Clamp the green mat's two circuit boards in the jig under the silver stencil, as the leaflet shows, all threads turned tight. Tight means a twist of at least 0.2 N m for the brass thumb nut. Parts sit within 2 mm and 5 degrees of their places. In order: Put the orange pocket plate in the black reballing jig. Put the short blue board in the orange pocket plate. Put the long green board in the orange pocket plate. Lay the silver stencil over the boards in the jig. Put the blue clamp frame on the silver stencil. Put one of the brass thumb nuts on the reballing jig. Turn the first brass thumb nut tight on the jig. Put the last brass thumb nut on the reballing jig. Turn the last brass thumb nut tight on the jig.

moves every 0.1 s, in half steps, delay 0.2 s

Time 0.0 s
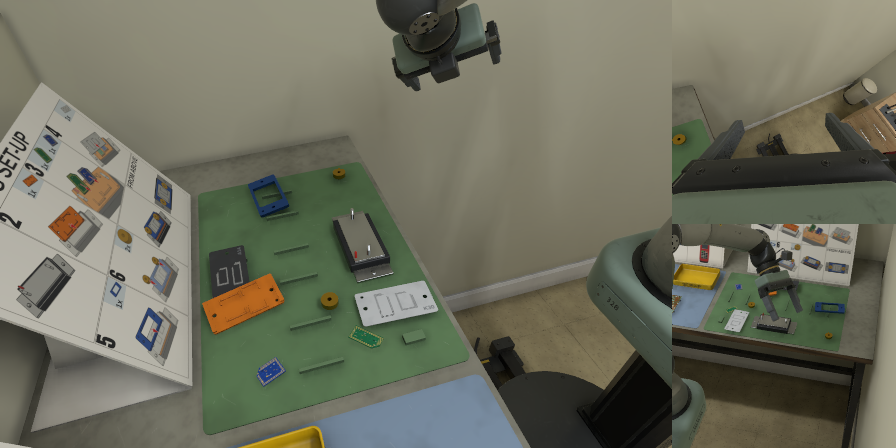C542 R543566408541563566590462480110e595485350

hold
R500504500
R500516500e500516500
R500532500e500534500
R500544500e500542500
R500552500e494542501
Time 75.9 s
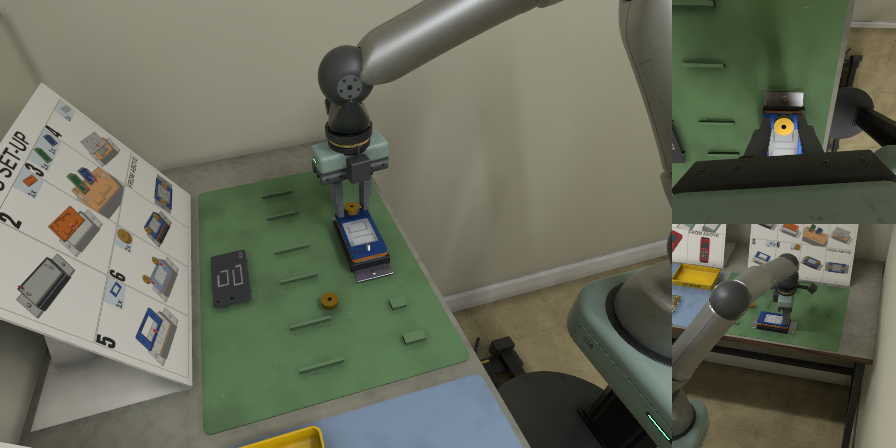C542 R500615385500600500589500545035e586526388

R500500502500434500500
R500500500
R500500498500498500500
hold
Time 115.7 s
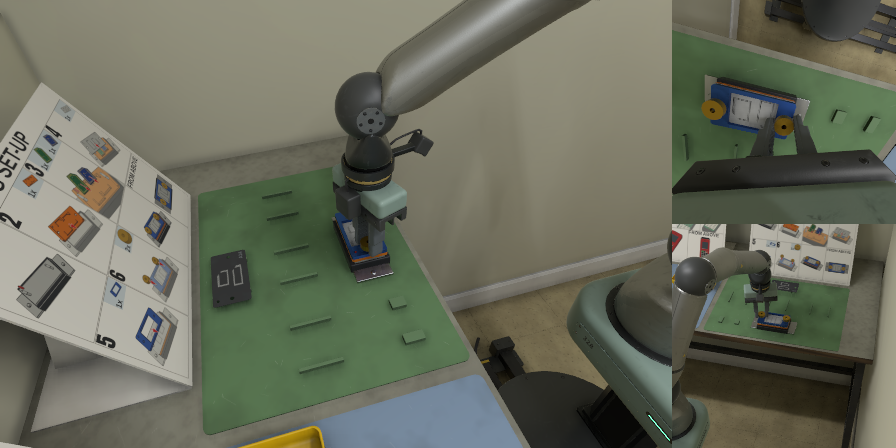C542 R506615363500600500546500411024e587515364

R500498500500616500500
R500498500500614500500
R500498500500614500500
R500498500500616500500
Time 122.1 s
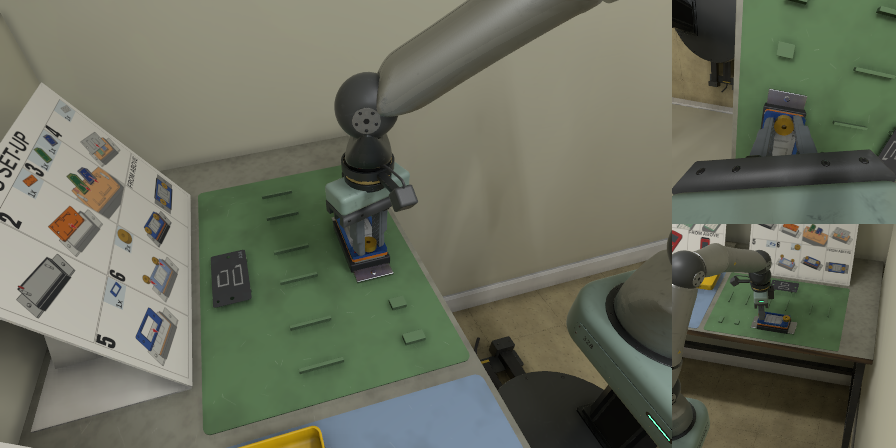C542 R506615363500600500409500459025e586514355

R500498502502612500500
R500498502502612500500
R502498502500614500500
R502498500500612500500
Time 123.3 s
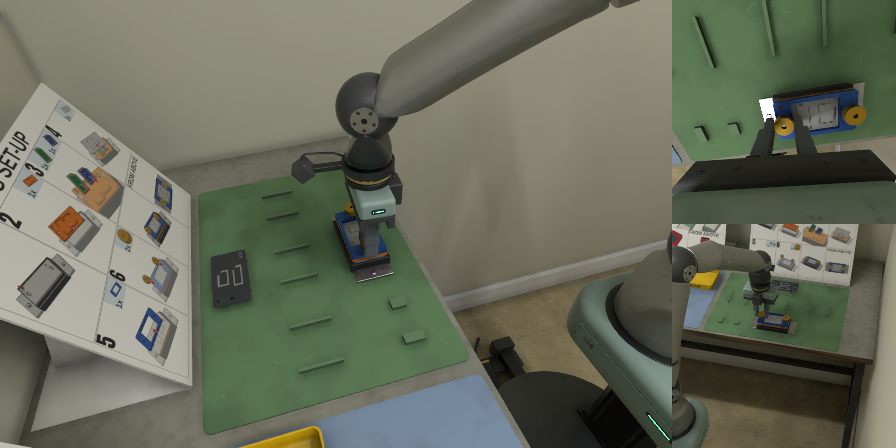C542 R506615363499600500483500599025e585514349

R500500500500386500500
R500500500500386500500
R500502500500388500500
R500502500500388500500
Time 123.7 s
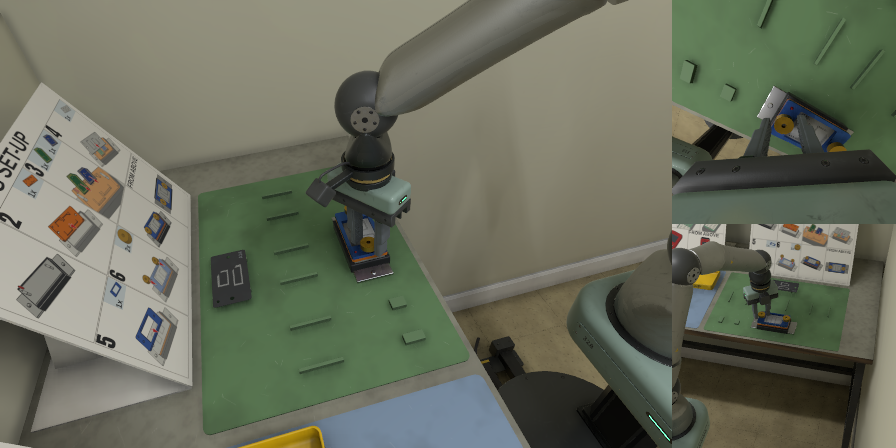C542 R506615363500600500417500556035e585514352

R500500500500388500500e503502520
R500500500500388500500
R500500500500386500500
R500500498500386500500
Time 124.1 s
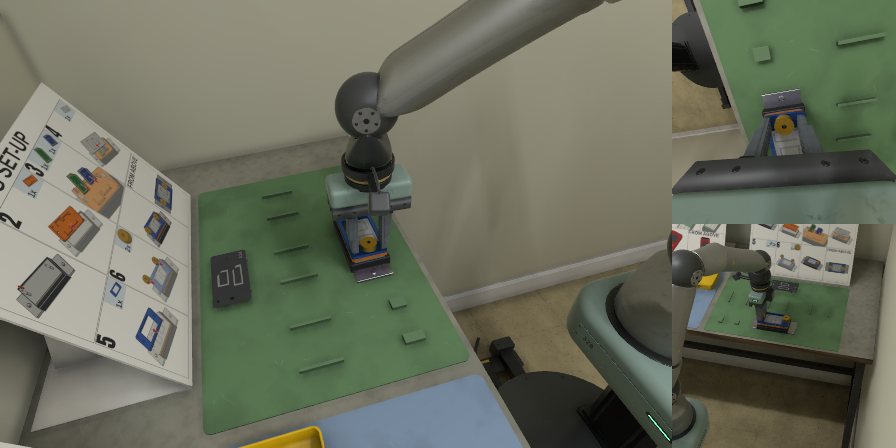C542 R506615363500600500404500472035e586514356

R500500500500388498500
R500500500500388498500
R500500500500388500500e504504524
R500500500500388500500
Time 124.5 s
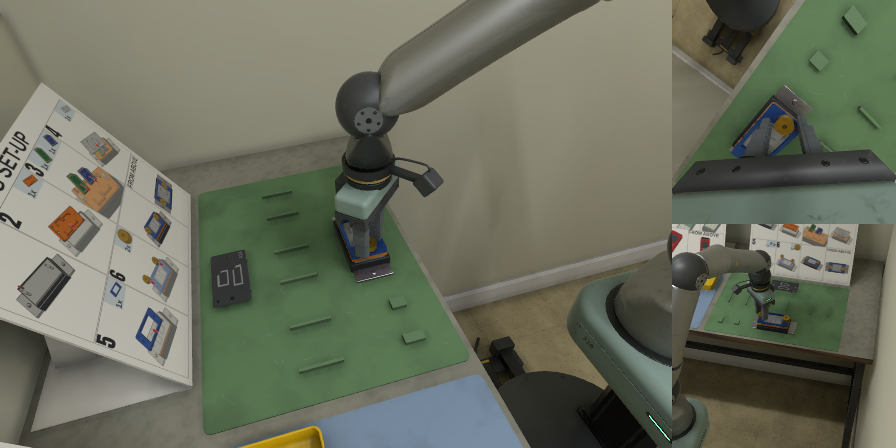C542 R506615363500600500460500408035e586514359

R500500502500388500500
R500500500500388500500
R500500500500388500500
R500500500500388500500e503508530
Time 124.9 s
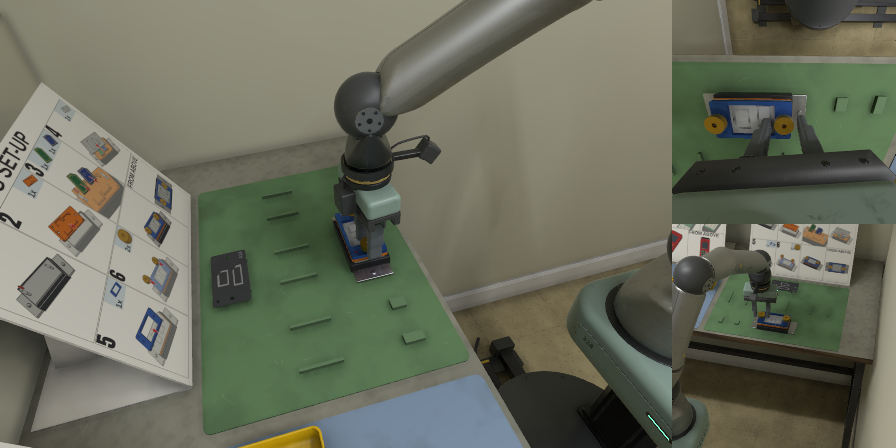C542 R506615363500600500545500410035e587515363

R500500500500388500500
R500500502500388500500
R500500498500388500500
R500500500500388500500
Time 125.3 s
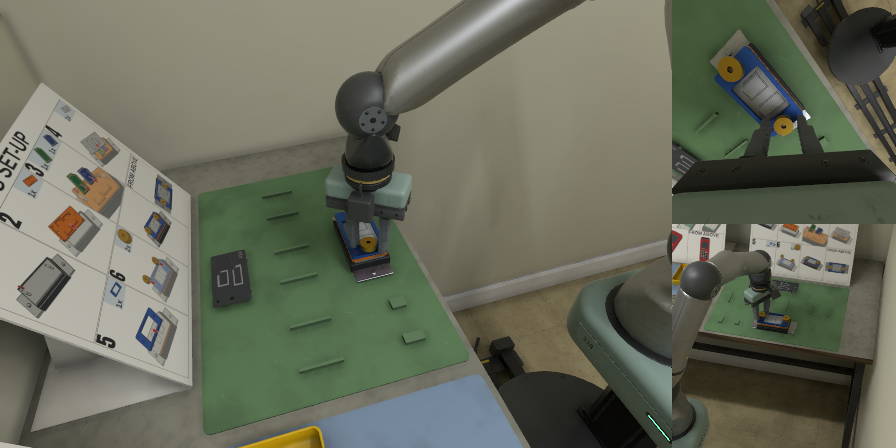C542 R506615363500600500597500476035e587517369

R500500500500396500500e501516542
R500500500500436500500
R500500502500478500500
hold
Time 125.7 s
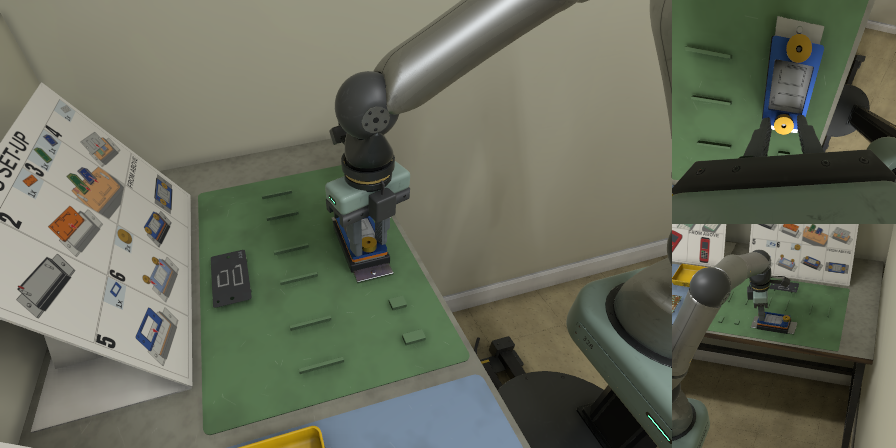C542 R506615363500600500582500557035e588520377

hold
R500502498500550500479
R500502498500598500500
R502500500500612500500
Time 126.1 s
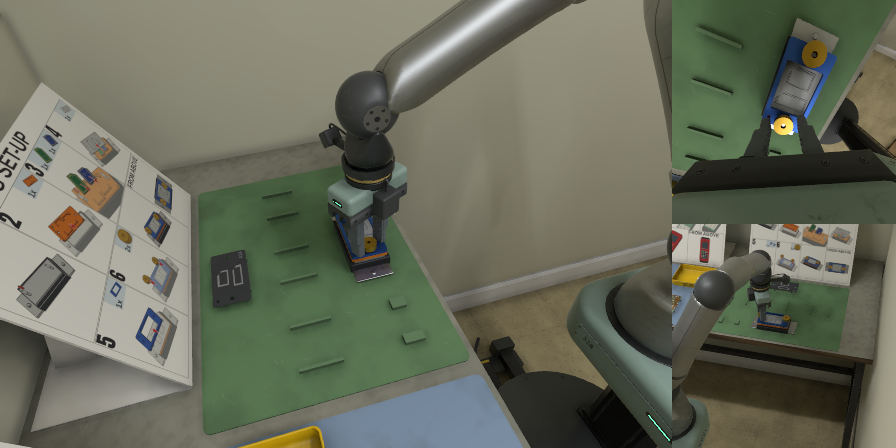C542 R506615363500600500576500565035e588520378

R500500500500614500500
R500498500500614500500
R500498500500616500500
R500498500500614500500e500494478
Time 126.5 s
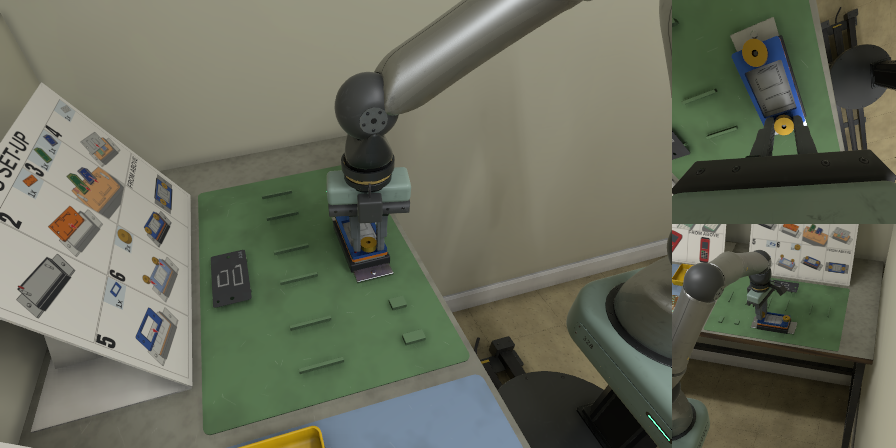C542 R506615363500600500599500490025e587517370

R500498500500614500500
R500498500500614500500
R500498500500614500500
R500498500500612500500
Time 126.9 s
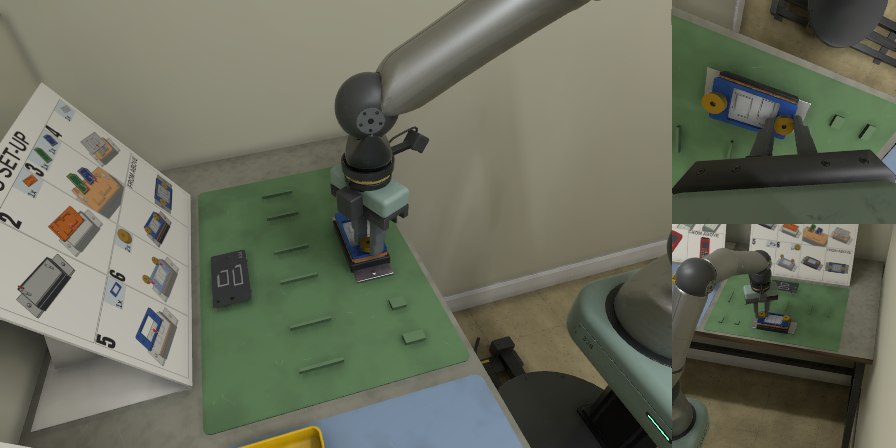C542 R506615363500600500555500416025e587516364

R500498500500612500500
R500498500500614500500e498496488
R500498500500614500500
R500498500500614500500
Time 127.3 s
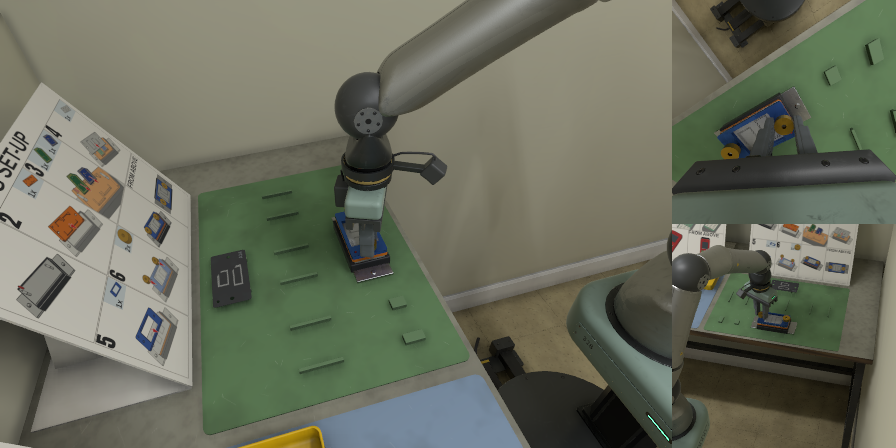C542 R506615363500600500471500404025e586515359

R500498500500614500500
R500498500500614500500
R500498500500614500500
R500498502500614500500
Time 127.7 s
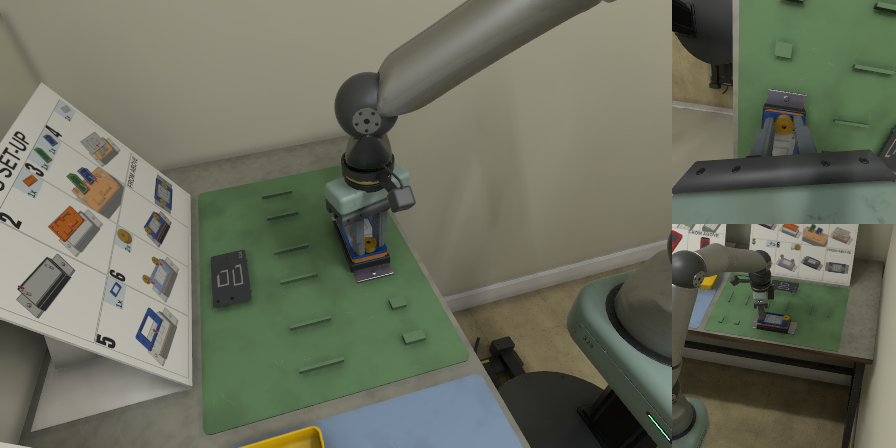C542 R506615363500600500408500462025e586514356

R500498500500612500500e501500492
R502500500500584500500
R500500502500552500500
R500500500500542500500
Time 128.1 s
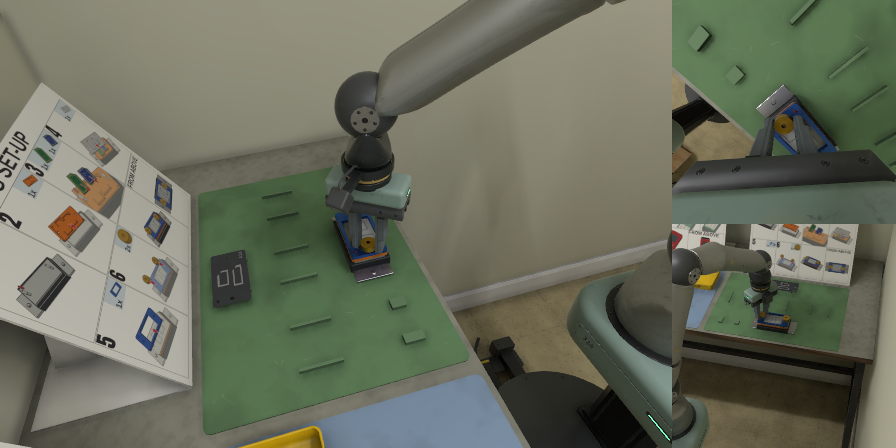C542 R506615363500600500411500546025e585514353

R500500498500540500500
R500500500500538500500
R500500500500536500500
R500500500500522500500
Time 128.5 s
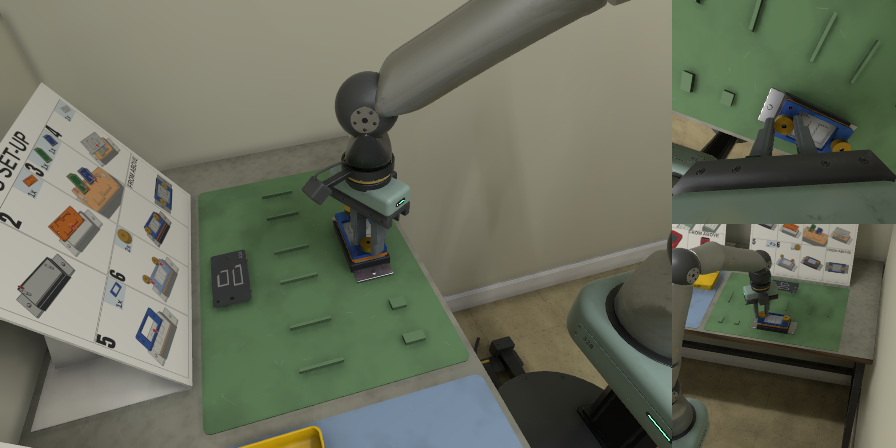C542 R506615363500600500433500574025e585514352

hold
hold
R500500500500522500500
R500500500500544500500
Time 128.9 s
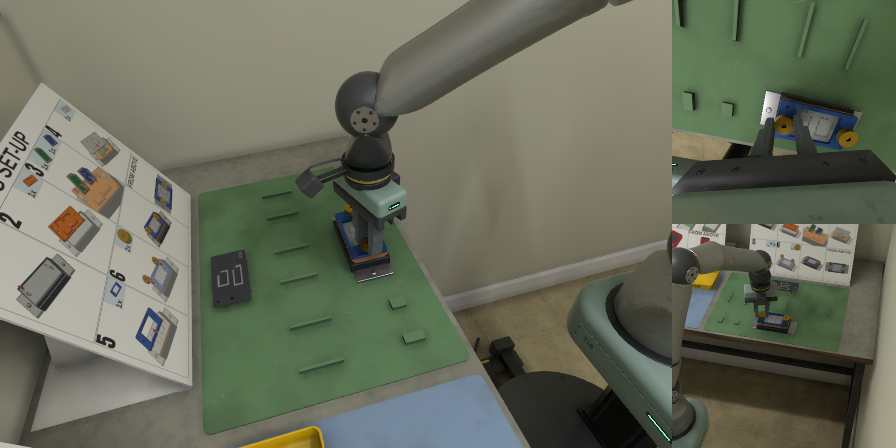C542 R506615363500600500446500584024e585514351

R500500500500552500500
R500500500500550500500
R502500500500530500500
R500500500500510500500
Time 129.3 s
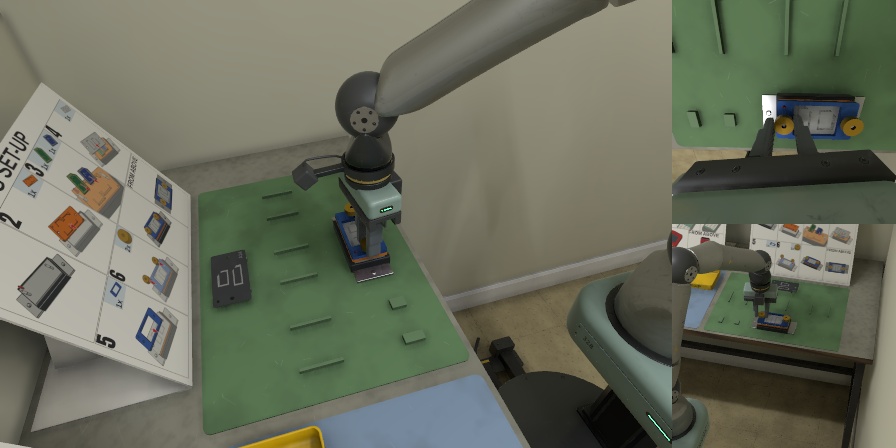C542 R506615363500600500469500595025e585514350

hold
hold
R500500500500500500512
hold
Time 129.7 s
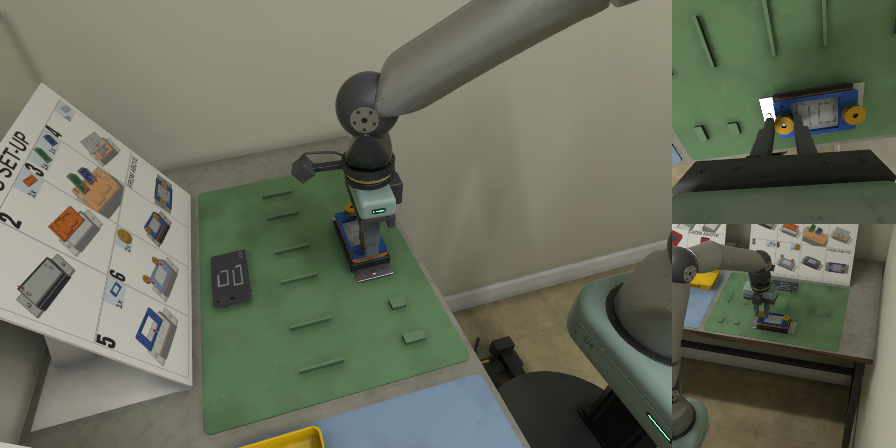C542 R506615363500600500482500598025e585514349

hold
hold
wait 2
R500492500
R500480500500500500503
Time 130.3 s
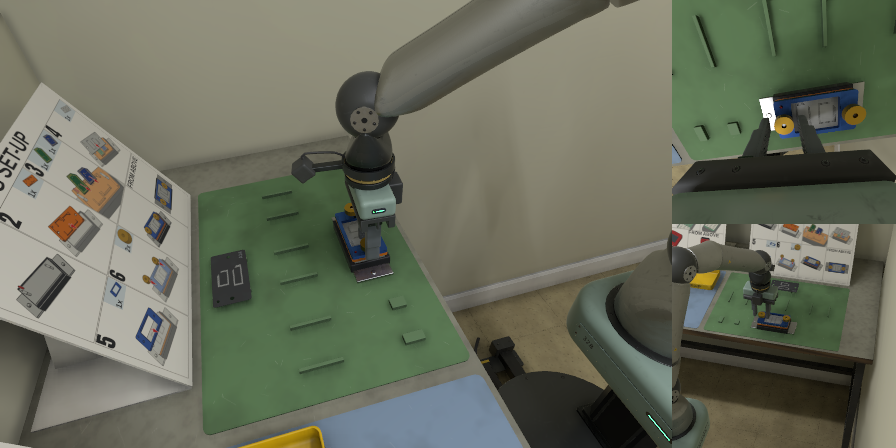C542 R506615363500600500482500598037e585514349

R502462500501500504500
R502446500502500510512
R506432499506498521500
R508426499508498535514
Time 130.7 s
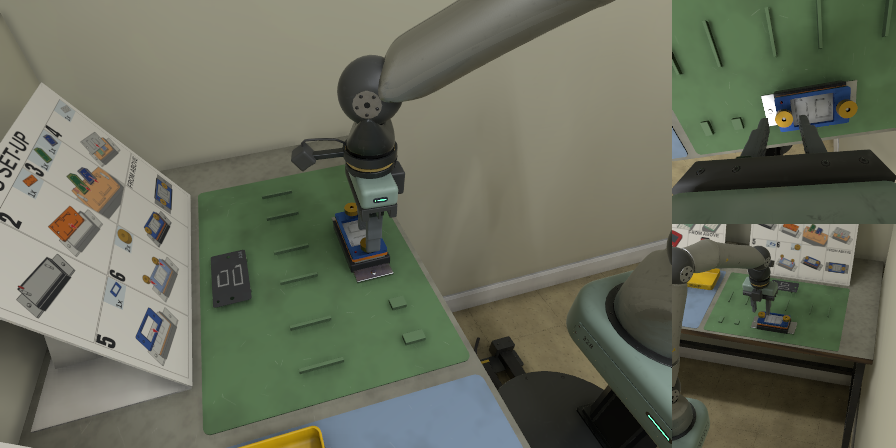C542 R506609363497600500482499598051e588513349

R510424498507500541500
R508428499507500541504
R506446499505500532500
R504464499503502520500
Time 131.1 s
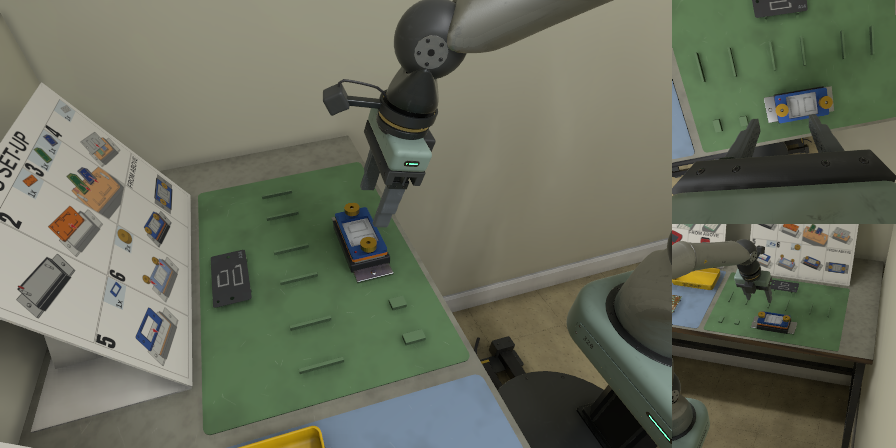C542 R508593363471596505483490598070e607508344

R500484500502502510500
hold
hold
hold
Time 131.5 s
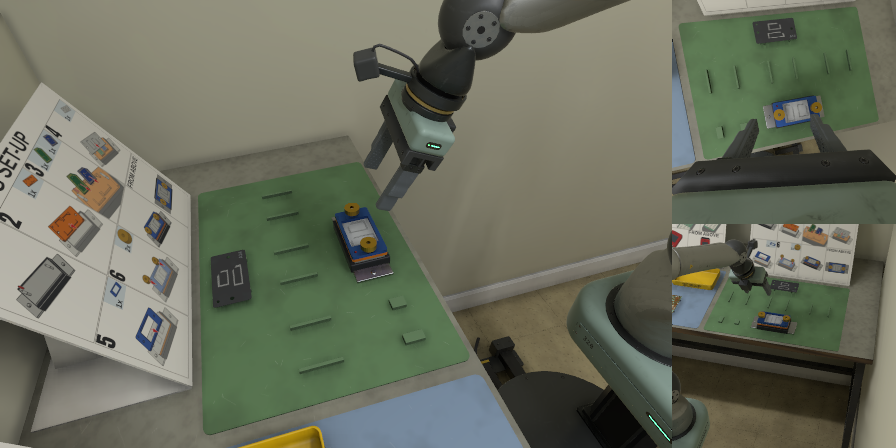C542 R509586363458590508486485598070e618507342

hold
hold
hold
hold
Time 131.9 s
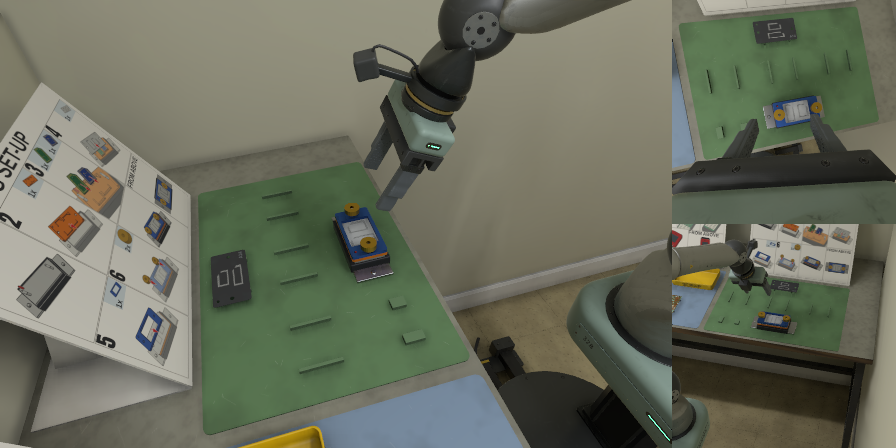C542 R509586363458591508486485598070e618507342

hold
hold
hold
